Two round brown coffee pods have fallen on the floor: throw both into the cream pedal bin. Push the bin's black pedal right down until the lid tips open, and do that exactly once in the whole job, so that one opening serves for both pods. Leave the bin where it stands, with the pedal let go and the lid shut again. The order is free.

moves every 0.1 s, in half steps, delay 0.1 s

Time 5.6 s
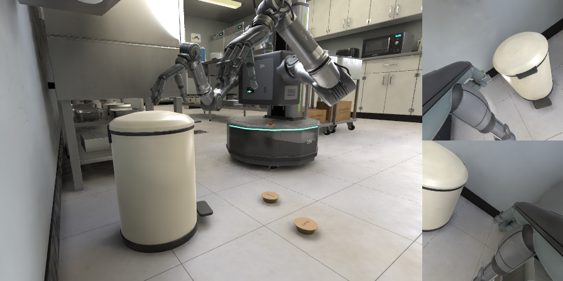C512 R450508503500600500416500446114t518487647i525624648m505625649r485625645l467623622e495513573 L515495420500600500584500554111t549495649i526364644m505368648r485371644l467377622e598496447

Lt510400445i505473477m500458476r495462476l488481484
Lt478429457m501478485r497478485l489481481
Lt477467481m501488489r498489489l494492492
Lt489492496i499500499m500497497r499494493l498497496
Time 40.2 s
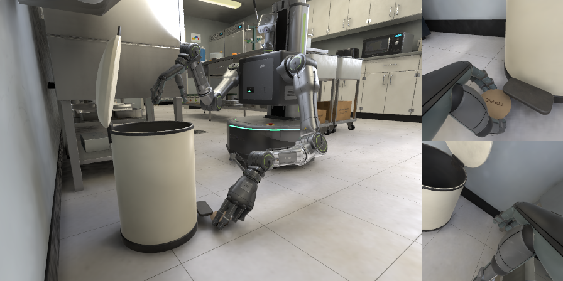C512 R450508503500600500416500446114t518487647i525624648m505625649r485625645l467623622e495513573 L501606425451587508526506596059t518483648i528405649m508406649r488452579l475454571e605561494

Lt500497499i499502499m499498499r500500498l500500498
Lt501492499i499503499m499499499r500500496l501500497
Lt501490499i499505500m500501500
Lt501489499i500508500m500504500r500500496l501499497
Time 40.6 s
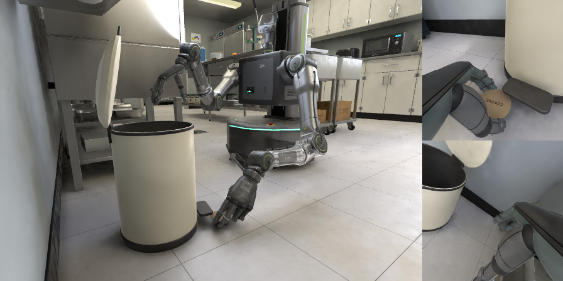C512 R450508503500600500416500446114t518487647i525624648m505625649r485625645l467623622e495513573 L501606425451587508526505596059t518482648i528405649m508406648r488452577l475454570e605561494

Lr500500497l501499497
Li499509499m499505500r500500497l501499497
Lr500500497l500500497
Lr500499497l500500497
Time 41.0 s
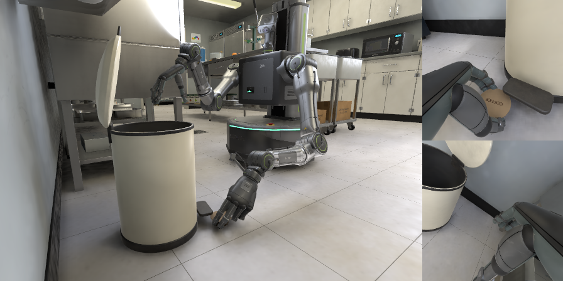C512 R450508503500600500416500446114t518487647i525624648m505625649r485625645l467623622e495513573 L501606425451587508526506596057t518481648i528405649m508407649r489452572l475453565e605561494

L505498501r499499497
L523492503m500504499r499499497l500499498
L543482505
L554454500
